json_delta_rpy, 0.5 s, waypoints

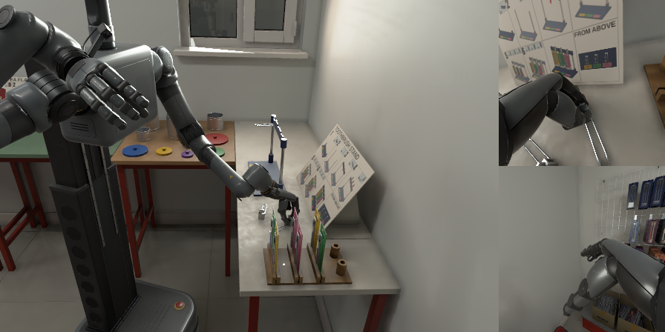R 392 -375 577, 75 11 -65, 45 -80 39, 96, tips 17 -13 122, 29 106 123, 6 107 125, -18 107 121. L 604 154 22, 23 -18 -96, -62 -78 0, 10, tips 17 -31 124, 24 -57 125, 6 -57 125, -13 -40 67. Base. Camera 723 -864 772, -23 85 -47, 96 28 3

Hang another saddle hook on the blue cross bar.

{"right": {"position": {"x": 0.3, "y": -0.2, "z": -0.1}}, "left": {"position": {"x": -0.7, "y": 1.0, "z": 22.6}, "rotation": {"roll": 0.0, "pitch": 0.0, "yaw": -0.2}, "grip": 0.00, "thumb": {"thumb_x": 4.9, "thumb_y": -39.1, "thumb_z": -19.3}, "index": {"index_x": -1.5, "index_y": 18.6, "index_z": -8.5}, "middle": {"middle_x": 0.0, "middle_y": 17.1, "middle_z": -10.6}, "ring": {"ring_x": 0.0, "ring_y": -0.1, "ring_z": -5.2}}}
